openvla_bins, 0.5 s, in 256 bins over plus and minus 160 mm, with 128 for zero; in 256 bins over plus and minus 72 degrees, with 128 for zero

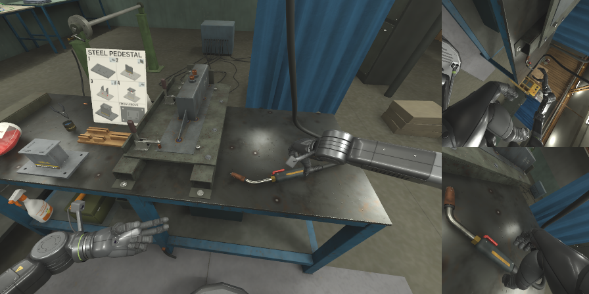R 282 60 665, 23 64 73, -25 -68 68, 66, tips 15 6 124, 21 87 126, 4 87 125, -12 88 122, -28 90 109. L -171 190 450, 84 -39 -37, -50 -30 -81, 70, tips 15 -4 125, 24 -89 125, 6 -90 125, -10 -40 66, -21 -39 60. Base. Head -8 42. Camera 609, 1 -71 -70

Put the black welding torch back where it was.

120 124 105 128 128 128 177 128 128 128 128 128 128 128 128 128 128 128 128 128 128 128 128 128 128 128 128 128 186 128 128 128 128 128 128 128 128 128 128 128 128 128 128 128 128 128 128 128 128
